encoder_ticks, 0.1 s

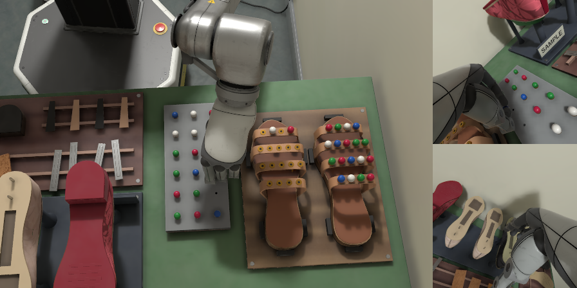R joints 87 30 -58 91 -125 95 -108, 631 55 301, 0 0 -100, 100 0 0, 104, tips 9 -10 133, 25 112 135, 7 113 135, -11 113 131. L joints 5 35 3 111 35 -72 5, 584 449 30, 7 -1 -100, -99 12 -7, 0, tips 18 -39 122, 19 -60 124, 7 -47 74, -11 -44 66. Torso joints 745. Base. Camera 862 483 839, -37 -5 -93, -9 100 -2
3042,2387,1391,3081,627,3129,817,104,9,-10,133,25,112,135,7,113,135,-11,113,131,2109,2451,2080,3307,2446,1228,2102,0,18,-39,122,19,-60,124,7,-47,74,-11,-44,66,745,0,0,2048

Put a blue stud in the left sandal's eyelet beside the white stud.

3042,2387,1391,3082,627,3129,818,104,9,-10,133,25,112,135,7,113,135,-11,113,131,2087,2484,2118,3341,2491,1206,2099,1,18,-44,121,20,-57,121,7,-47,74,-11,-44,66,745,0,0,2048
